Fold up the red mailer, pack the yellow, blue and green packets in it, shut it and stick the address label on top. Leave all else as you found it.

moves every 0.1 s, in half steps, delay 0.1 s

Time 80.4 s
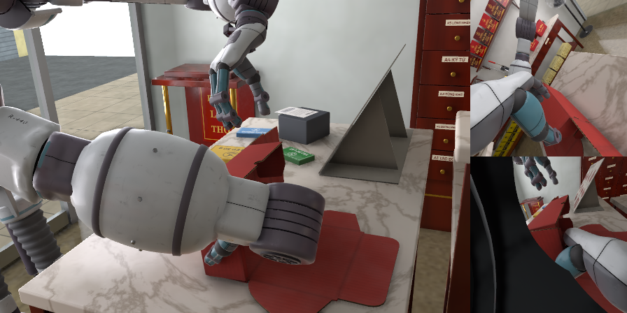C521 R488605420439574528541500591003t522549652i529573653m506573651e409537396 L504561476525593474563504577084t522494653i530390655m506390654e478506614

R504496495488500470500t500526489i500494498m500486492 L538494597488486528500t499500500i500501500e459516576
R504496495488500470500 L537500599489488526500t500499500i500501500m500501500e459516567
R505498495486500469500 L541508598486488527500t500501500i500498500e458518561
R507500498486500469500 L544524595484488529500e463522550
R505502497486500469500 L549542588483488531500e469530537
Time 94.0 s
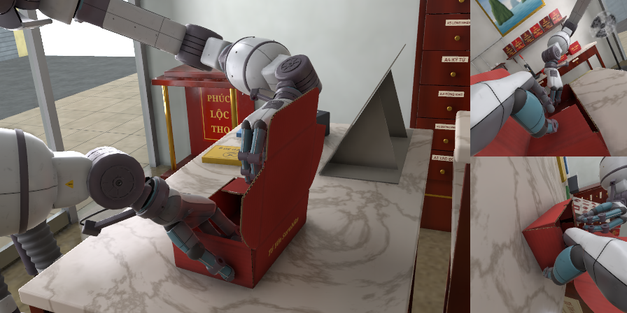C521 R493610417556576468542507591003t521549652i530574653m506571651e354537363 L505589458480590460540544580018t523473653i530439650m506431651e473545595

Rt498520492i499493498m501490495
Rt499522491i499492498m501489495
Rt499527488i499489496m501487493 L498504499504498499500
L498506501514496494500
Ri500488496m501486493 L497508503525496486500
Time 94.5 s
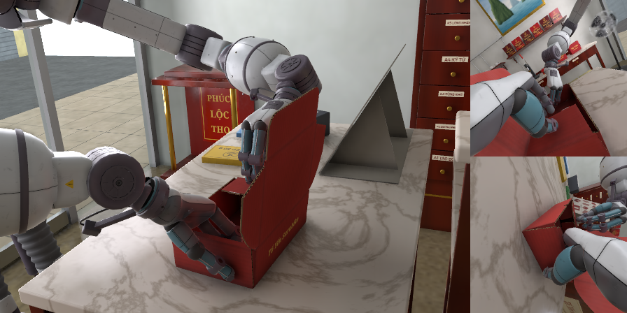C521 R493610417556576468542507591003t521549652i529574654m506571651e354537363 L505590458481590462540543581013t523473653i530440650m506439648e473545595

Rt499524490i500491497m501488494 L497508503529498483500e525446490
Rt498519493i500495499m500490496 L498510501531500484500
Rt498518493 L501510498533500484500
Rt498519493 L499510498533500484500
Rt499522491i500491497m501488494 L501508498531500486500
